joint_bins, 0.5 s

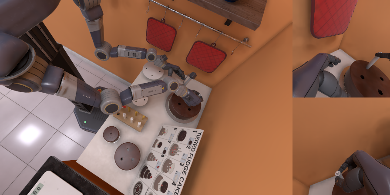R joints -15 52 -29 40 -19 -40 118, 753 55 171, 54 59 -60, 71 -70 -5, 4, tips 15 33 124, 16 59 125, 7 45 63, -10 43 56, -22 42 51. L joints -30 13 37 83 16 -33 41, 618 154 111, 54 -63 -56, -76 -65 1, 96, tips 15 12 123, 21 -106 124, 4 -106 125, -13 -107 122, -28 -104 102. Torso joints 636. Base. Camera 461 -346 851, -1 40 -92, 96 25 10

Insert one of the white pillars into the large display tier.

119 128 127 91 99 156 165 8 127 118 131 127 137 131 128 128 128 128 128 128 128 128 128 128 128 128 128 128 128 128 255 128 128 128 128 128 128 128 128 128 128 128 128 128 128 128 128 128 128 128
